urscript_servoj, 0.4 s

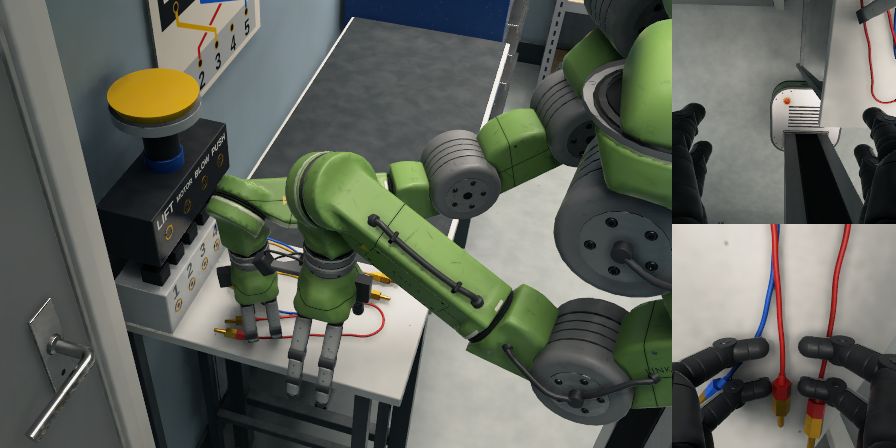R joints -24 15 33 43 140 117 48, 512 -2 -1, -8 -4 -100, -46 89 0, 21, tips 18 -18 130, 18 19 131, -18 18 130, -18 -18 130. L joints -9 -58 96 78 112 157 -149, 357 152 187, 0 0 -100, 0 -100 0, 126, tips 18 74 147, 18 -74 147, -18 -74 147, -18 74 147. Torso joints 749. Base. Camera 185 722 932, 21 -71 -67, -95 -30 3
servoj([-0.4264, 0.2559, 0.5684, 0.7511, 2.4512, 2.0496, 0.8318]) # right
rq_move(213) # right
set_thumb([0.018, -0.018, 0.130]) # right
set_index([0.018, 0.019, 0.131]) # right
set_middle([-0.018, 0.018, 0.130]) # right
set_ring([-0.018, -0.018, 0.130]) # right
servoj([-0.1643, -1.0112, 1.6798, 1.3611, 1.9510, 2.7480, -2.5973]) # left
rq_move(0) # left
set_thumb([0.018, 0.074, 0.147]) # left
set_index([0.018, -0.074, 0.147]) # left
set_middle([-0.018, -0.074, 0.147]) # left
set_ring([-0.018, 0.074, 0.147]) # left
set_torso([0.749])
set_base([0.000, 0.000, 0.0000])

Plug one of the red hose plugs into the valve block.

servoj([-0.4256, 0.2631, 0.5593, 0.7445, 2.4553, 2.0418, 0.8357]) # right
rq_move(224) # right
set_thumb([0.018, -0.013, 0.130]) # right
set_index([0.018, 0.014, 0.131]) # right
set_middle([-0.018, 0.013, 0.130]) # right
set_ring([-0.018, -0.013, 0.130]) # right
servoj([-0.1636, -1.0080, 1.6807, 1.3563, 1.9510, 2.7483, -2.5983]) # left
set_base([0.000, 0.000, 0.0001])
